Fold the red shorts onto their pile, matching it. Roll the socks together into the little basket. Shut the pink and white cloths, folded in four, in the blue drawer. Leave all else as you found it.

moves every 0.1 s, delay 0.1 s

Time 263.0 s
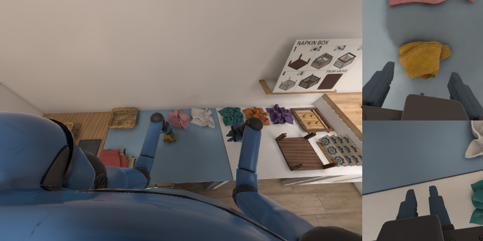C556 R575689345481597516495482598022e562648261 L474708363516598511590490457087e452651278

L501498501499483495500
L501499501500484495500
L501499500500484496507
L501499500499485496500
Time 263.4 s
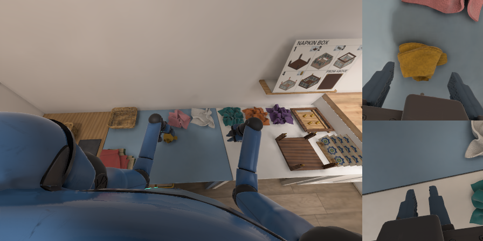C556 R575689345481597516495482598022e562648261 L475708364520597514596484478087e452651277

L501499501499486496500
L500499501500487496500
L500499501500488497500
L500499500500490497500
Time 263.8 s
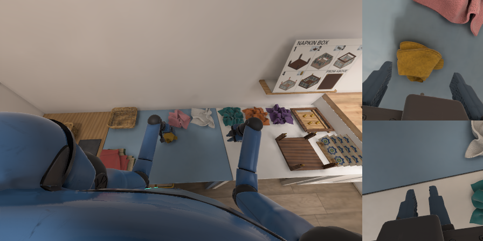C556 R575689345481597516495482598022e562648261 L475708364522596518597478499094e451652275

L501499500500491498500
L500499500500492498500
L500499501500494498500
hold
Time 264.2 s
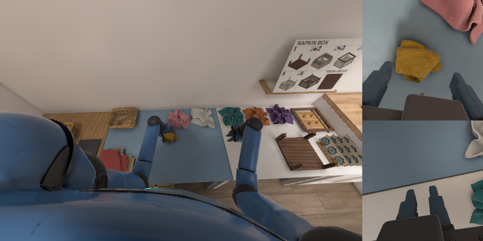C556 R575689345481597516495482598022e562648261 L475707364523595520596474512094e451652273

hold
L500502499499501503500
L501506499499502506500
L502508499498503507500
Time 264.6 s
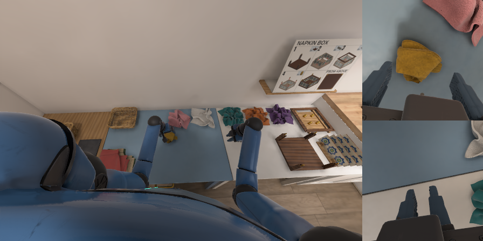C556 R575689345481597516495482598022e562648261 L475708364520596520596477512094e451652273

L501510498497504509500
L501511498498504509500
L501512499498504509500
L500512499498503507500
